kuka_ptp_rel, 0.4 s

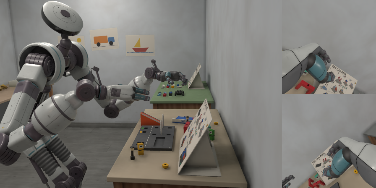R joints 19 45 25 131 -115 50 -105, 628 -346 348, 47 84 -29, 87 -49 -2, 53, tips 22 21 154, 30 95 155, 6 95 155. L joints 51 22 -9 115 49 -54 68, 785 91 332, 27 -93 -25, -96 -27 -3, 45, tips 22 -24 153, 30 -90 155, 6 -90 155. Torso joints 439. Base. Camera 849 -1588 601, -17 97 -20, 99 16 -4

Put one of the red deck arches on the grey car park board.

R: PTP_REL {A1 10.72, A2 2.42, A3 -16.93, A4 -2.74, A5 -6.27, A6 2.36, A7 -1.29}
R: GRIP(49.8)
R: SET_thumb({thumb_x 0.0, thumb_y 3.2, thumb_z -0.2})
R: SET_index({index_x 0.0, index_y -0.3, index_z 0.0})
L: PTP_REL {A1 5.02, A2 4.67, A3 -5.81, A4 -14.12, A5 17.39, A6 -0.86, A7 -21.91}
L: GRIP(34.3)
L: SET_thumb({thumb_x 0.0, thumb_y -5.9, thumb_z -0.9})
L: SET_index({index_x 0.0, index_y 7.0, index_z -1.0})
L: SET_middle({middle_x 0.0, middle_y 4.8, middle_z -1.0})
SET_torso({t1 -1.0})
